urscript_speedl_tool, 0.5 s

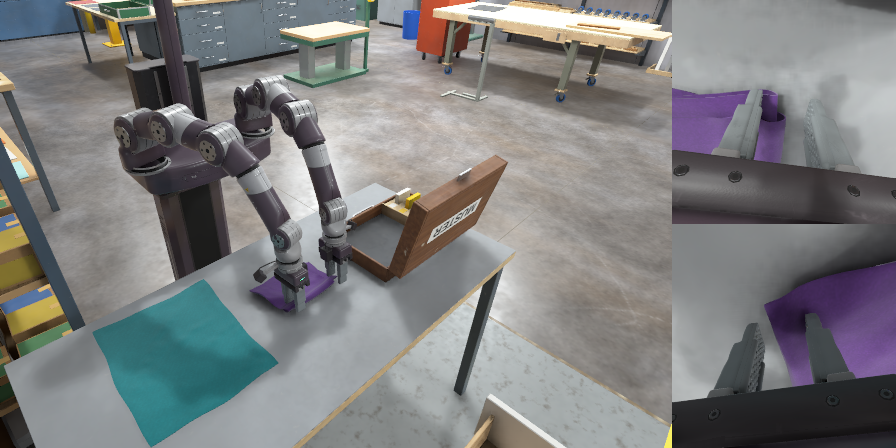R -102 863 867, 6 100 -6, -68 9 73, 40. L 14 864 984, 6 100 -6, 68 -8 -73, 40. Base. Camera 893, 1 57 82, 100 -1 0

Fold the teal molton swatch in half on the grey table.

speedl(in_tool([0.001, -0.008, -0.118, -0.08, 0.00, 0.00]), a=5) # right
rq_move(93) # right
speedl(in_tool([0.001, 0.009, -0.117, 0.08, 0.00, 0.00]), a=5) # left
rq_move(78) # left
set_base([0.000, 0.000, 0.000])
